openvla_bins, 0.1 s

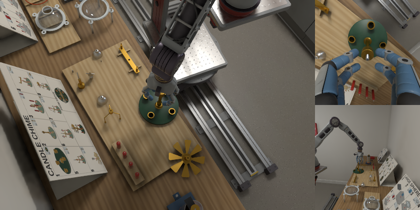R 8 -32 1105, -8 39 92, 94 35 -7, 34, tips 19 -25 146, 18 25 146, -18 24 146, -18 -25 146. Base. Camera 1143, 7 -39 -92

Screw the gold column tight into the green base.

131 128 128 131 110 88 69 128 128 128 128 128 128 128 128 128 128 128 128 128 128 128
